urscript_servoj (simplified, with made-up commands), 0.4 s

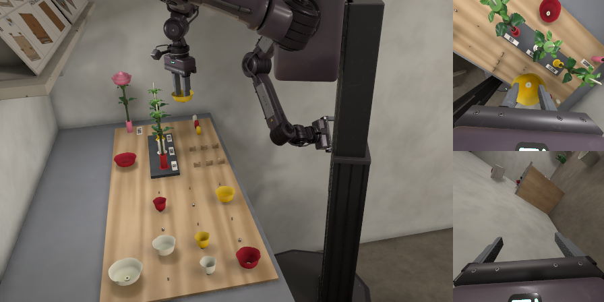R joints 37 14 -142 82 -79 14 -167, -102 -291 833, -82 -55 -18, -21 57 -79, 110. L joints 114 16 -112 104 -70 19 49, 436 28 1098, 0 1 -100, 80 -60 0, 40. Torso joints 852. Base. Camera 13 1258 1552, 20 -86 -46, -98 -21 -4
right: servoj([0.6426, 0.2363, -2.4747, 1.4300, -1.3749, 0.2419, -2.9066])
right: rq_move(0)
left: servoj([1.9872, 0.2788, -1.9537, 1.8074, -1.2286, 0.3243, 0.8621])
left: rq_move(163)
set_torso([0.852])
set_base([0.000, 0.000, 0.0000])

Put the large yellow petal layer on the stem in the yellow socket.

right: servoj([0.6427, 0.2370, -2.4746, 1.4316, -1.3744, 0.2409, -2.9056])
left: servoj([2.0721, 0.0423, -2.0180, 1.4057, -1.2407, 0.5552, 0.6975])
left: rq_move(160)
set_base([0.000, 0.000, -0.0001])
